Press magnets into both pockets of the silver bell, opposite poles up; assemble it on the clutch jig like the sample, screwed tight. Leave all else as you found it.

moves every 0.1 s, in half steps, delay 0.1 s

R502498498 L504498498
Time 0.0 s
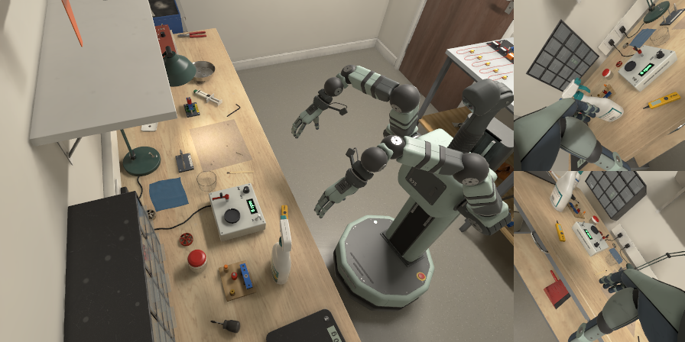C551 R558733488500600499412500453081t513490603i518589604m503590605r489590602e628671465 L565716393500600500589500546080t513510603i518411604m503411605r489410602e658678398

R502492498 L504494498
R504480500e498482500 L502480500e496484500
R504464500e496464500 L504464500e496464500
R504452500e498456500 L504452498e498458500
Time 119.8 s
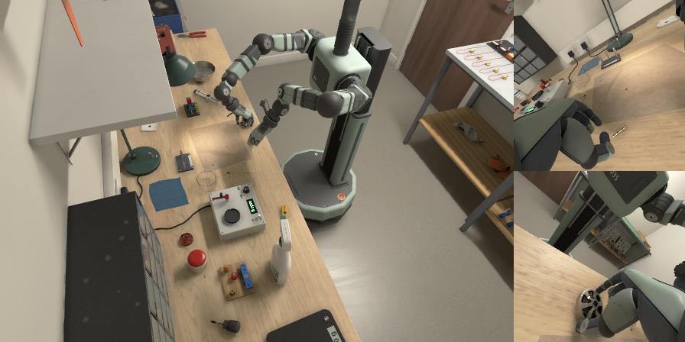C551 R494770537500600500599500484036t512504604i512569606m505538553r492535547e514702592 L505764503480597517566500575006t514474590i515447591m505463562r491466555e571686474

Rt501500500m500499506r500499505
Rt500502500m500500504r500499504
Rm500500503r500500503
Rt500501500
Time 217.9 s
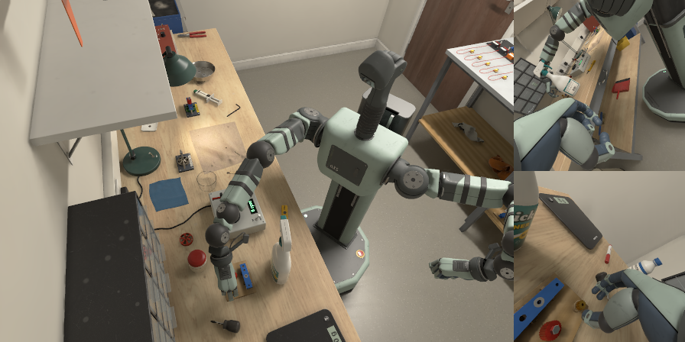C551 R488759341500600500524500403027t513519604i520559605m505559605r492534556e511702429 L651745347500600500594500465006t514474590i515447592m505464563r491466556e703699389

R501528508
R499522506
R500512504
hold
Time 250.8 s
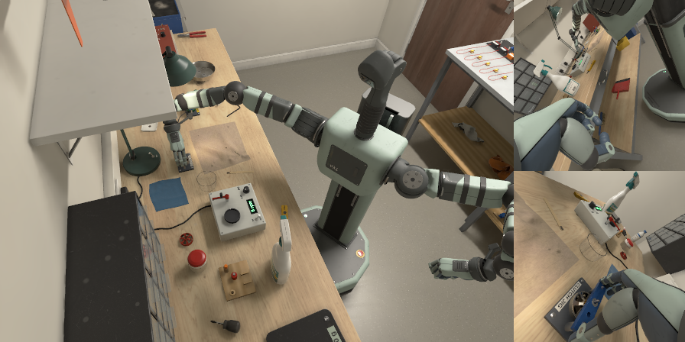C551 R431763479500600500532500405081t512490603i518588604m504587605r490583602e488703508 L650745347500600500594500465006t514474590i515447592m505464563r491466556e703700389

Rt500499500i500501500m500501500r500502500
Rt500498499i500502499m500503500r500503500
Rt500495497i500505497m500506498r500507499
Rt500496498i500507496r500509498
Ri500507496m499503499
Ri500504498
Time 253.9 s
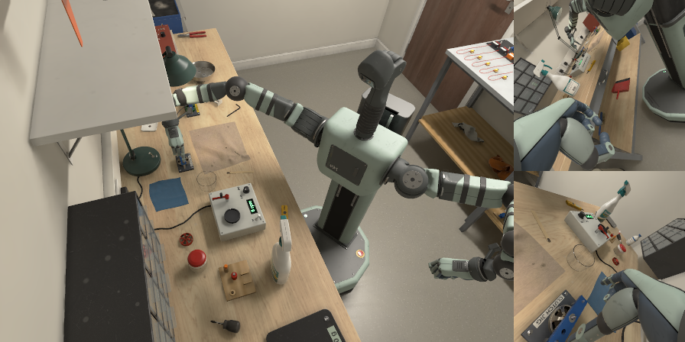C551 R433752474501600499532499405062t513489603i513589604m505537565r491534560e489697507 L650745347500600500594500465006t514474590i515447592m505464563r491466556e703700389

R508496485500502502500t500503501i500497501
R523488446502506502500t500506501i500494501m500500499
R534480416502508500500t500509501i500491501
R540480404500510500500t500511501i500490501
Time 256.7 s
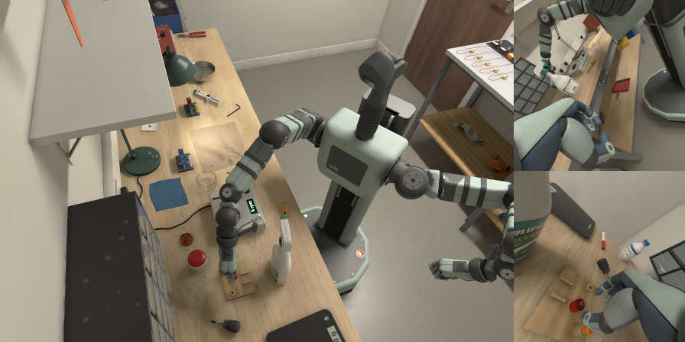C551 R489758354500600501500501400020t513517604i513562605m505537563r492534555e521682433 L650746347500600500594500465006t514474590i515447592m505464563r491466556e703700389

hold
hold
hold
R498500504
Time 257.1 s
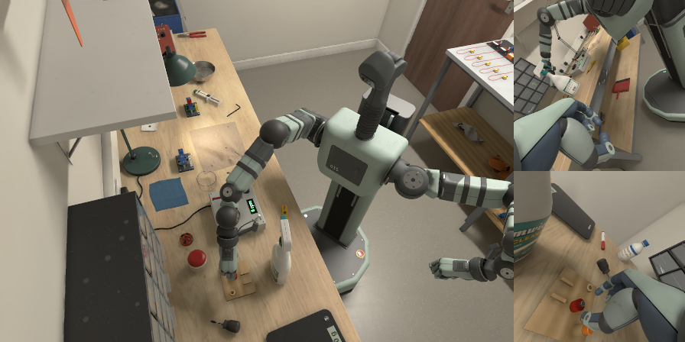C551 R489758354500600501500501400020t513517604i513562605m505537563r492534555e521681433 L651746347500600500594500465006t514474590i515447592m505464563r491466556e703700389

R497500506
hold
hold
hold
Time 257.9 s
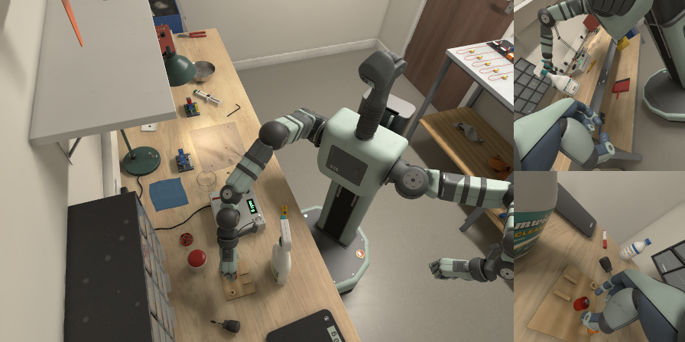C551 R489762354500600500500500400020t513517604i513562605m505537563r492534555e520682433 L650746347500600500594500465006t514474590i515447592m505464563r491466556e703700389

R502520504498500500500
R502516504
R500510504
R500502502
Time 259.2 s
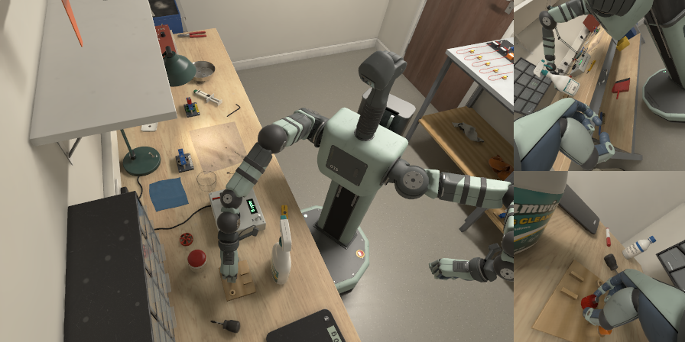C551 R489766354500600499500499400010t513524604i513556605m505537563r492534555e520685431 L650746347500600500594500465006t514474590i515447592m505464563r491466556e703700389

hold
Rt500504500i500496500
Rt500502499i500498499
Rt500507498i501493498m500500498r499500499
Rt501512496i502488496m500500497r499500497
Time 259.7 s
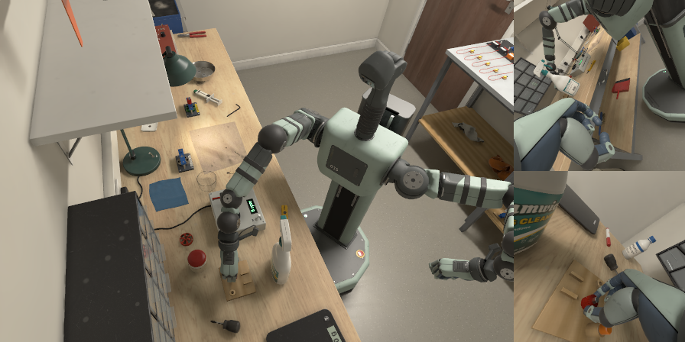C551 R489766354500600499500499400007t513526604i513554605m505537563r492534555e520685431 L650746347500600500594500465006t514474590i515447592m505464563r491466556e703700389

Rt501513496i502487496
Rt501513496m500500497
Rt501513496m500500497r500500498
Rr500500498
Rm500500497r500500498
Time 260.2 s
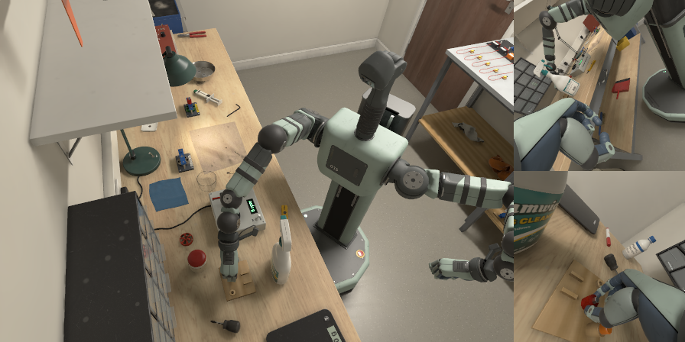C551 R489766354500600499500499400005t513527604i513553605m506537558r491534552e520685431 L650746347500600500594500465006t514474590i515447592m505464563r491466556e703700389

Rr500501498
hold
Rm500500498r500501498
hold
R502498504
Rm500501498r500501498
hold
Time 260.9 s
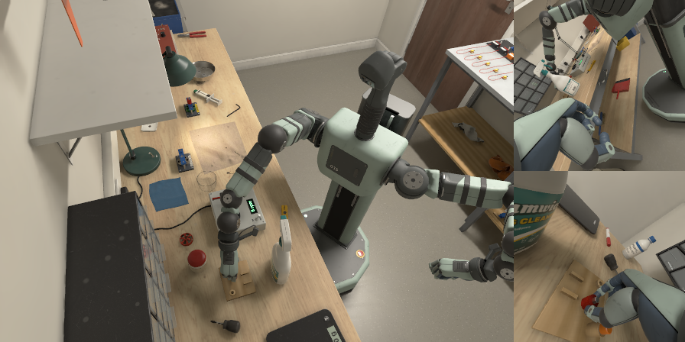C551 R489766354500600499500499400005t513527604i513553605m506537554r491535548e520685431 L650746347500600500594500465006t514474590i515447592m505464563r491466556e703700389

hold
R500486504
R497472506
R495454511
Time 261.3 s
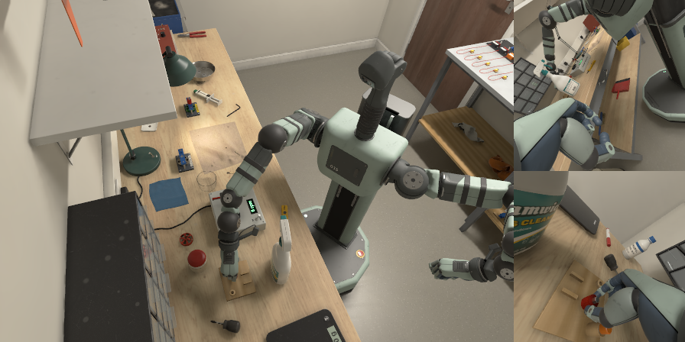C551 R489765355500600499500499400006t513527604i513553605m506538553r491536547e520684432 L650746347500600500594500465006t514474590i515447592m505464563r491466556e703700389

R491442523
R481438540502504500500
R469442557502510500500
R457456571500518500500
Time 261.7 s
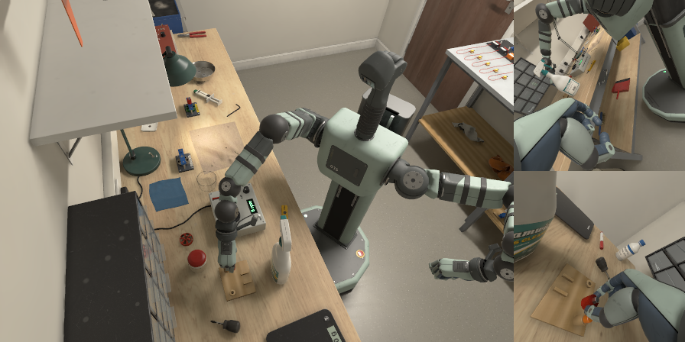C551 R487754359500600500499500400006t513527604i513553605m506538553r491536547e521677437 L650746347500600500594500465006t514474590i515447592m505464563r491466556e703700389

R450472583500524500500
R447482588500526500500
R447486590500528500500
R445486588500528500500
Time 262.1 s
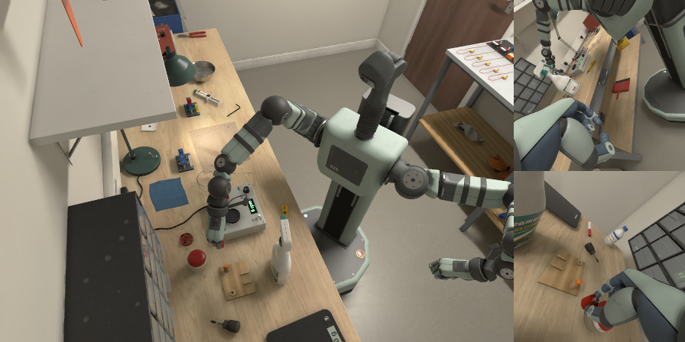C551 R477747376500600500482500402006t513527604i513553605m506538553r491536547e521667447 L650746347500600500594500465006t514474590i515447592m505464563r491466556e703700389

R445484588500528500500
R447484590500526500500
R447486590502526500500
R447488590502526500500
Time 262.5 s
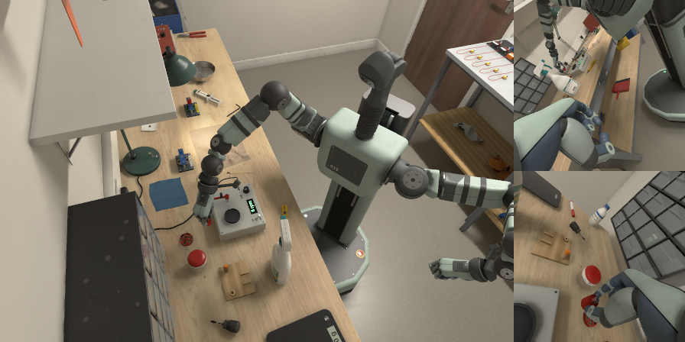C551 R465744395500600499462499408006t513527604i513553605m506538553r491536547e521661456 L650746347500600500594500465006t514474590i515447592m505464563r491466556e703700389

R451492593500526500500t502513496
R456498595500526500500
R460502598500524500500
R462504598500522500500
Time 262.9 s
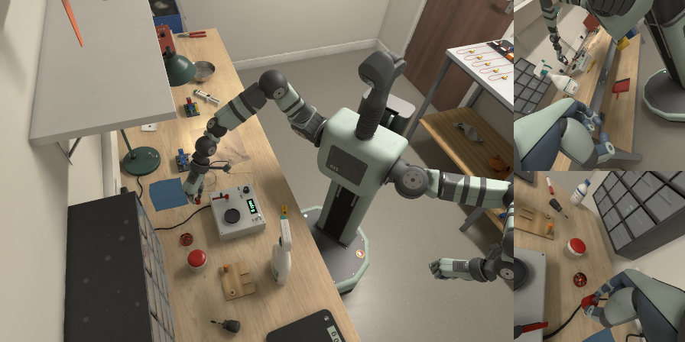C551 R455743415500600500444500417006t513527604i513553605m506538553r491536547e520658465 L650746347500600500594500465006t514474590i515447592m505464563r491466556e703700389

R462506598502522500500
R462508598502522502500
R464508598500522502500
R464506598500522500500
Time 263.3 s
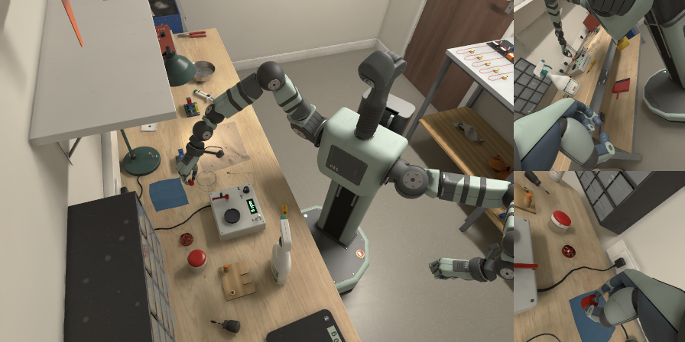C551 R447744437500600500431500428006t513527604i513553605m506538553r491536547e518657474 L650746347500600500594500465006t514474590i515447592m505464563r491466556e703700389

R464506598500522500500
R462506598500524500500
R464508596500522500500e483510520
R465508592500520500500e481514510
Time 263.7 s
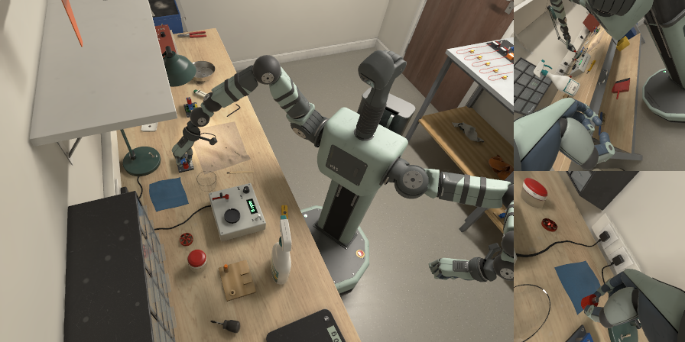C551 R439746458500600500419500441006t513527604i513553605m506538553r491536547e515658483 L650746347500600500594500465006t514474590i515447592m505464563r491466556e703700389

R468512583500518500500
R474522565500512500500
R482528548500506502500
R491518525
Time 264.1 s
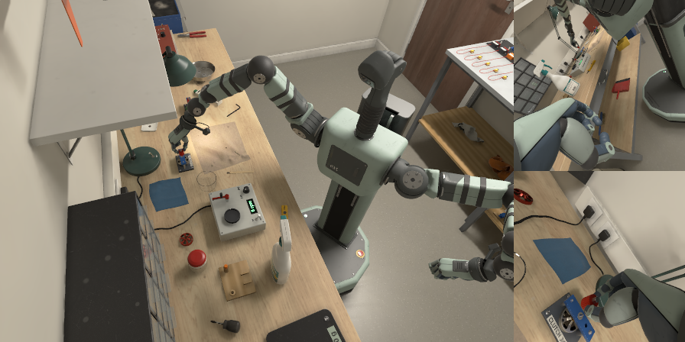C551 R432750476500600500413500452006t513527604i513553605m506538553r491536547e510662487 L650746347500600500594500465006t514474590i515447592m505464563r491466556e703700389

R499504508
R502498500
hold
hold
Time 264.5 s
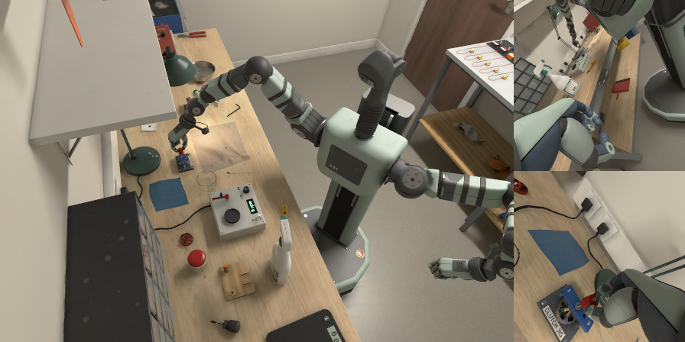C551 R431752479500600500412500452006t513527604i513553605m506538553r491536547e508663489 L650745347500600500594500465006t514474590i515447592m505464563r491466556e703700389

hold
hold
R502502502
R502504502
R502506502
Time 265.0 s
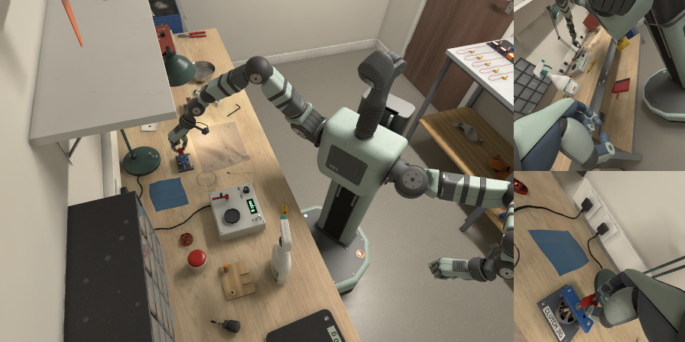C551 R431752479500600500412500452006t513527604i513553605m506538553r491536547e508664489 L650745347500600500594500465006t514474590i515447592m505464563r491466556e703700389

R502508502
R502508502
R502506500
R502504500
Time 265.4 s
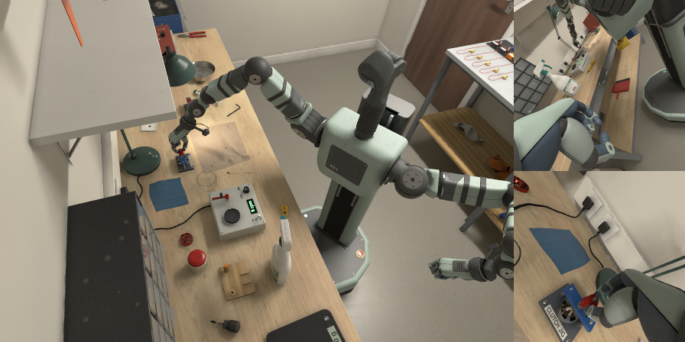C551 R431754479500600500412500452006t513527604i513553605m506538553r491536547e507664489 L650745347500600500594500465006t514474590i515447592m505464563r491466556e703700389

R502504502
hold
R502502502
R502504502
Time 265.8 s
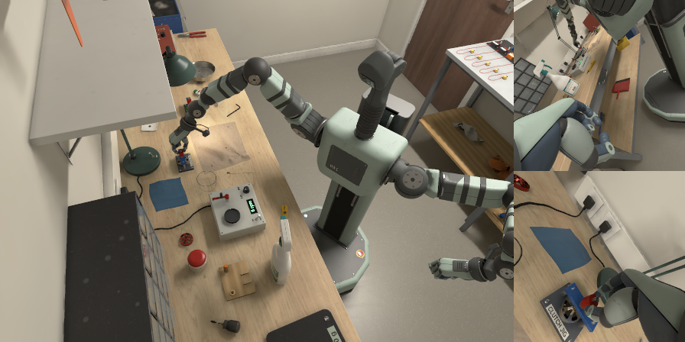C551 R431755479500600500412500452006t513527604i513553605m506538553r491536547e507665489 L650746347500600500594500465006t514474590i515447592m505464563r491466556e703700389

hold
R500504500
R500504500
R502504502
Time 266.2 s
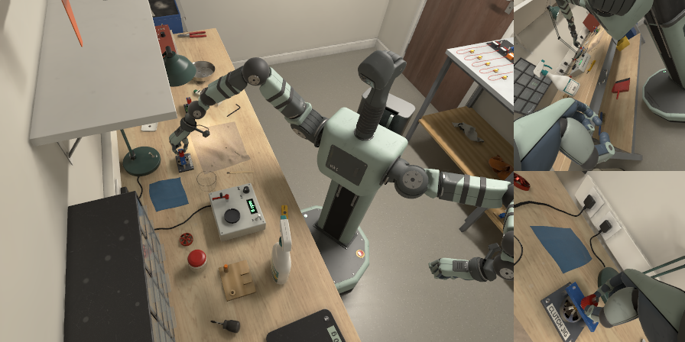C551 R431756479500600500412500452006t513527604i513553605m506538553r491536547e506665489 L650745347500600500594500465006t514474590i515447592m505464563r491466556e703700389

R502504502
hold
R502498502
hold
hold
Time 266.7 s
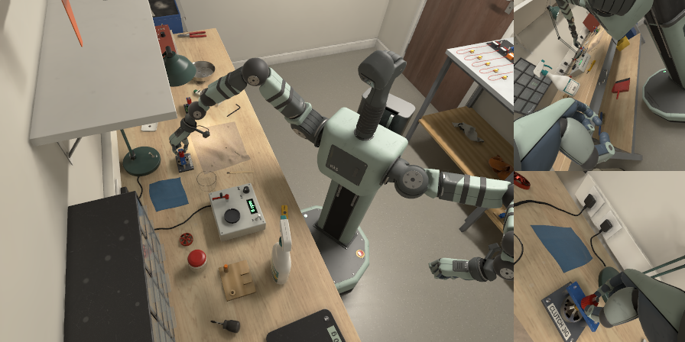C551 R431757479500600500412500452006t513527604i513553605m506538553r491536547e506665489 L650746347500600500594500465006t514474590i515447592m505464563r491466556e703700389

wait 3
R500500500t502513496
Rt502511497i501491498
Rt501500500i499503501m500500501r500500501
Rt501486502i499521502m500498503r500499503
Rt499471501i499527501m500499506r501498505
Rt499467499i500530498r501498506
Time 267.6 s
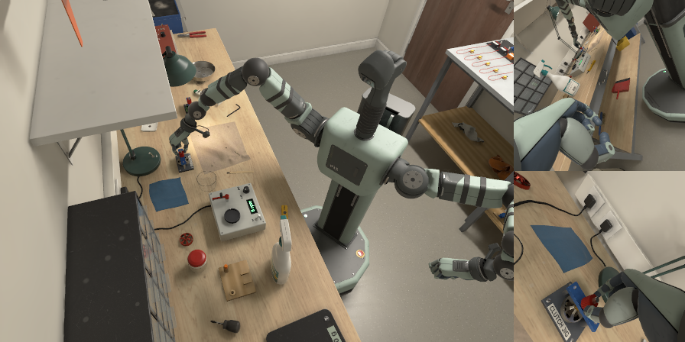C551 R431757479500600500412499452011t513524605i512558606m506537554r491536548e506665489 L650745347500600500594500465006t514474590i515447592m505464563r491466556e703700389

Ri501519496m500500505r500499506
Rt500486497m500500505
hold
hold
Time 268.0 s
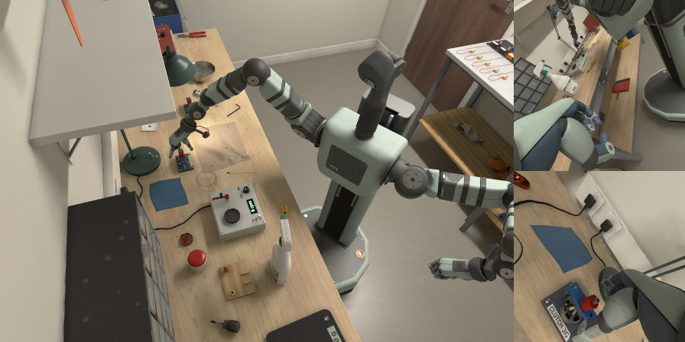C551 R431757479500600500412500452056t513492604i513586605m506536560r492534555e506665489 L650745347500600500594500465006t514474590i515447592m505464563r491466556e703700389

R502500502t500499500i500499500
R502504502t500504501i500496500
R502510504500500498500t500507501i500493496
R500514504t500510498i500493491
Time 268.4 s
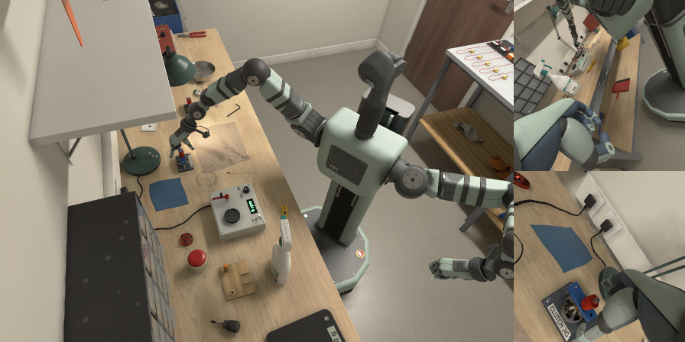C551 R431757479500600500412500452057t513490603i513582606m506536563r491534555e506666489 L650745347500600500594500465006t514474590i515447592m505464563r491466556e703700389

R500514504t500511494i500493489
Ri500494488
Ri500493493
Rt502497492i501491496
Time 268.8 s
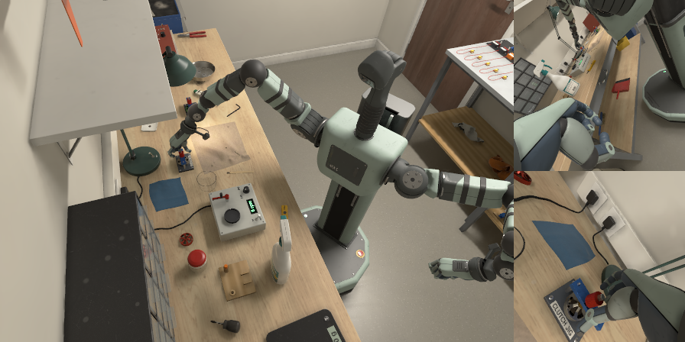C551 R431760479501600500412501452034t511508603i513572595m506537563r491534555e504667489 L650745347500600500594500465006t514474590i515447592m505464563r491466556e703700389

Ri501490499
Rt499499490i501495500
Rt500504493i501495500
Rt500508495i500497500
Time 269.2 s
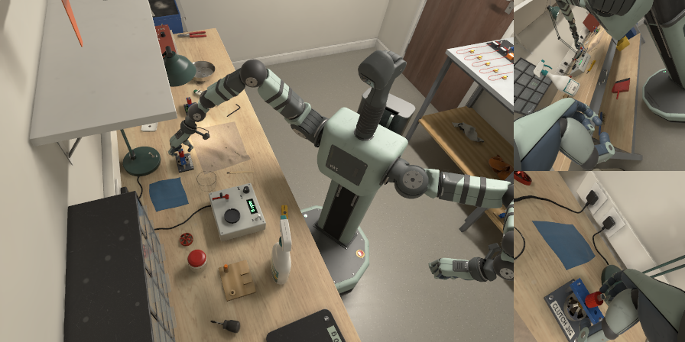C551 R431760479501600500412500452030t513506595i514561592m506537563r491534555e504667489 L650745347500600500594500465006t514474590i515447592m505464563r491466556e703700389

Rt501510497i500497500
Rt501510499
Rt501504500
hold
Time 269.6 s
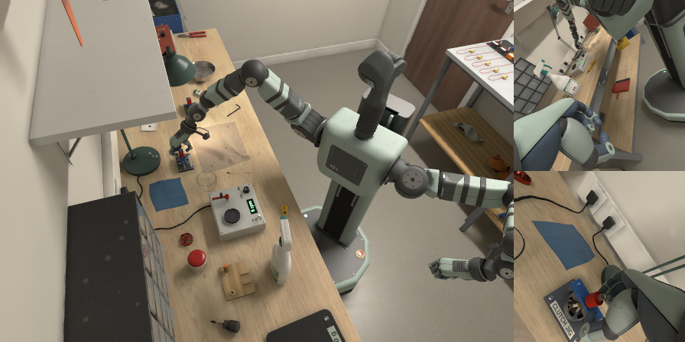C551 R431760479500600500412500452019t513516591i514558592m506537563r491534555e504667489 L650745347500600500594500465006t514474590i515447592m505464563r491466556e703700389

Rt500501500
Rt500499499i500499499
Rt500503499i501496499m500500499r500500499
Ri500500501r500500501
Ri500499500r501500500
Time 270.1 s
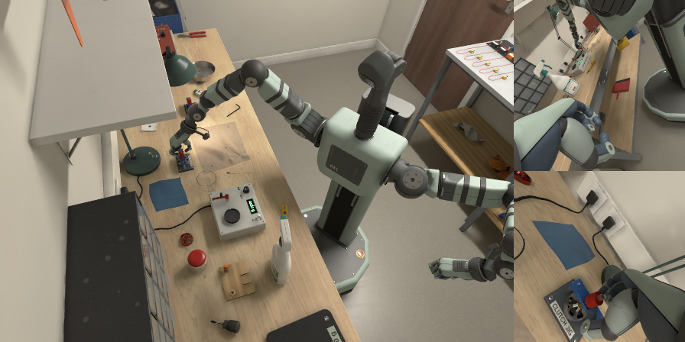C551 R431760479500600500412500452015t514519590i515556591m506537562r491534555e504667489 L650745347500600500594500465006t514474590i515447592m505464563r491466556e703700389

Ri499502500r500500501
Ri500501500m500500501
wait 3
R502500500
hold
R502500500
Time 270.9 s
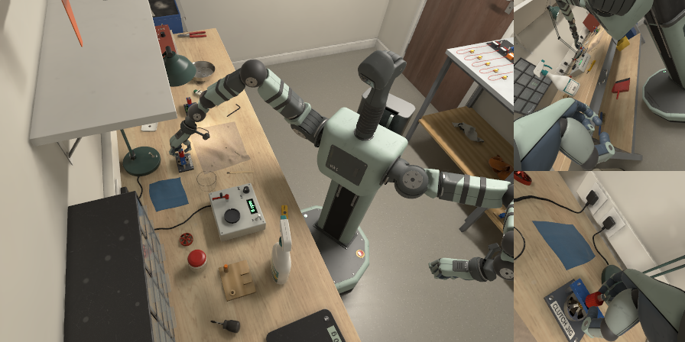C551 R431760479500600500412500452013t514521590i514557592m506537563r491534556e504667489 L650745347500600500594500465006t514474590i515447592m505464563r491466556e703700389

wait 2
Rt500501501i500498500
Rt500504500i500495500
Rt501505500
Ri501495500
Ri500500499
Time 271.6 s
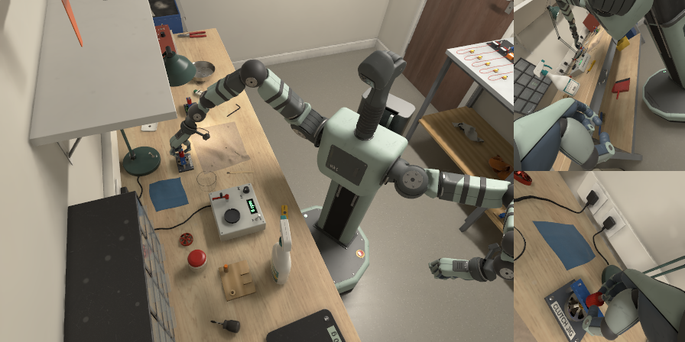C551 R431760479500600500412500452009t514524590i514554592m506537563r491534556e504667489 L650745347500600500594500465006t514474590i515447592m505464563r491466556e703700389

Rt500502500
Rt500500499i501496498m500500499r500500499
Rt500502498i501492497m500500497r500500497
Rt500505497i501490496
Rm500500497
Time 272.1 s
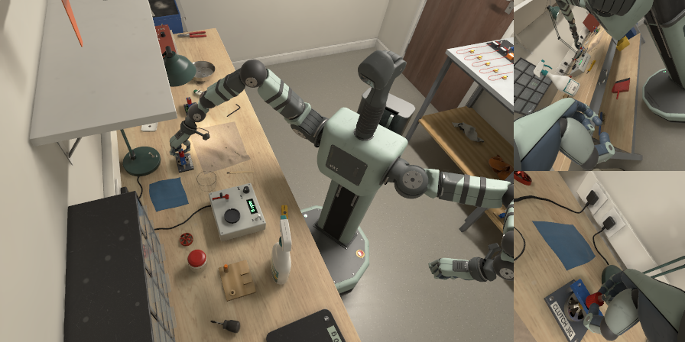C551 R431760479500600500412500452006t515526590i515553591m506537561r491534554e504667489 L650745347500600500594500465006t514474590i515447592m505464563r491466556e703700389

Rt501506498i502491497m500500497r500500498
Rr500500498
Rm500500497r500500498
Rr500500498
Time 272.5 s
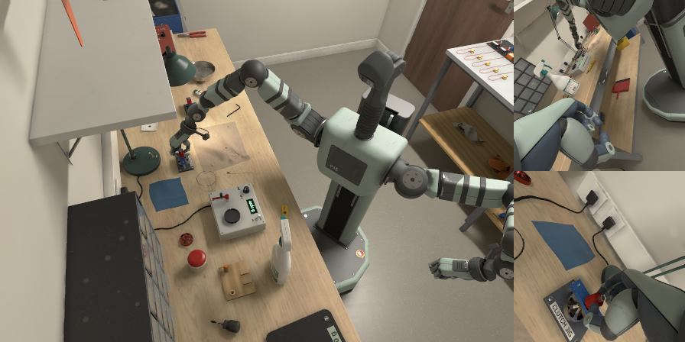C551 R431760479500600500412500452006t515526590i516552592m506537558r491534552e504667489 L650745347500600500594500465006t514474590i515447592m505464563r491466556e703700389

hold
Rm500500498r500501498
hold
hold
Rm500501498r500501498
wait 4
